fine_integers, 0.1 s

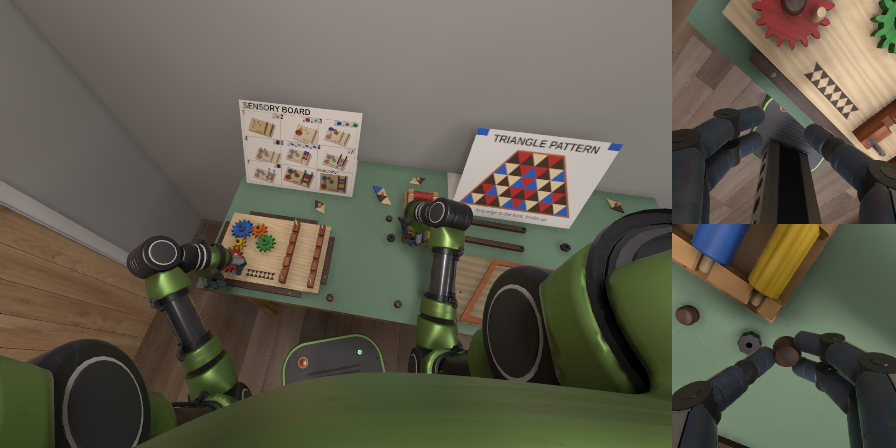R 428 -300 89, -1 -1 -100, -94 -35 1, 13, tips 0 -15 145, 12 16 146, -12 13 146. L 371 245 125, 0 0 -100, 35 -94 0, 31, tips 0 25 145, 12 -23 146, -12 -24 147. Base. Camera 97 -11 838, 48 -8 -87, -16 -99 0
42786,-29972,8888,25706,-17824,38,1292,0,-1532,14502,1151,1627,14551,-1151,1313,14591,37144,24488,12549,30895,5546,-72,3100,0,2478,14537,1152,-2312,14634,-1151,-2351,14664,0,0,0

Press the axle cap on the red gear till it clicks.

44361,-21783,8823,27663,-15012,51,0,0,-775,14218,1151,844,14263,-1151,843,14383,37129,24482,12525,30894,5547,-67,3095,0,2408,14510,1152,-2325,14628,-1151,-2320,14658,5,-7,-6
